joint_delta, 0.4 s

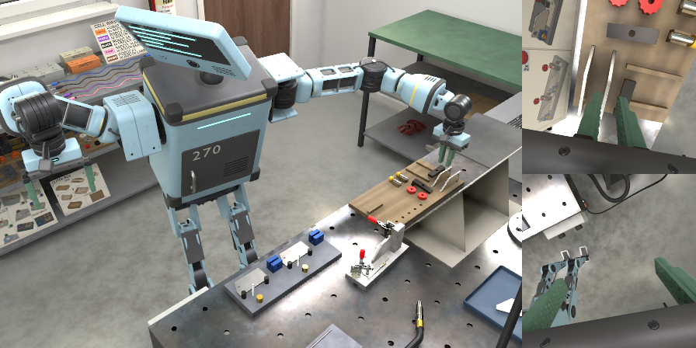R joints 26 122 12 98 126 -103 14, 337 -482 426, 0 0 -100, 0 -100 0, 110. L joints 97 87 -87 65 94 -83 -101, 356 724 105, 0 -1 -100, -98 -19 0, 19. Torso joints 471. Base. Camera 1329 -505 1125, -71 37 -59, 48 88 -2

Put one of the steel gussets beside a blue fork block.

L478485491461513529474500
